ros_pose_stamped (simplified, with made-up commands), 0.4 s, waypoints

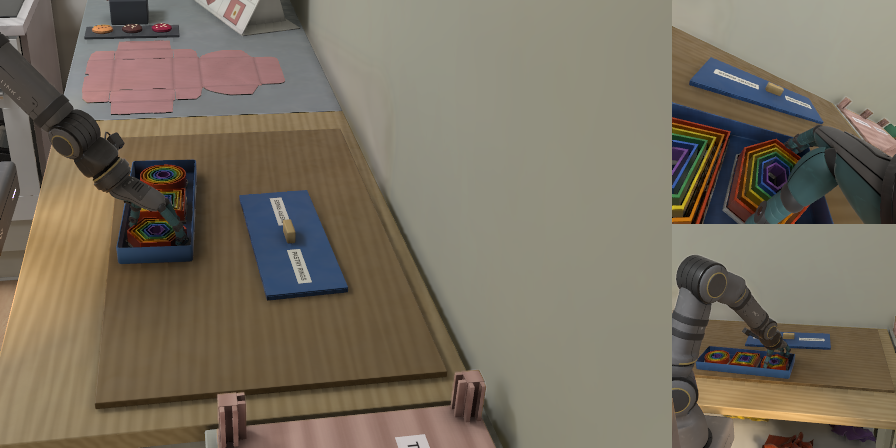R 464 -170 900, 13 18 -97, 84 -54 1, 81, tips 13 -13 103, 18 86 105, 3 85 106. Base. Camera 526 -1476 1661, 16 85 -50, 99 -17 3
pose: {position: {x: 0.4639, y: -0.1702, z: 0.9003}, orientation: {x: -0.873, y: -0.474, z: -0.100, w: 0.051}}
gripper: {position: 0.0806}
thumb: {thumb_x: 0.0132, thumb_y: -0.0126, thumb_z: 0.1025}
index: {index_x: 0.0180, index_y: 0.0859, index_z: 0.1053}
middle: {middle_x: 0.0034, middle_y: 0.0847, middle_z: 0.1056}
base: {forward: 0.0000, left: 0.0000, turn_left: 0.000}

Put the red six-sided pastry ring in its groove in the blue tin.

pose: {position: {x: 0.4638, y: -0.1700, z: 0.8993}, orientation: {x: -0.873, y: -0.475, z: -0.100, w: 0.050}}
gripper: {position: 0.0707}
thumb: {thumb_x: 0.0133, thumb_y: -0.0117, thumb_z: 0.1030}
index: {index_x: 0.0179, index_y: 0.0854, index_z: 0.1053}
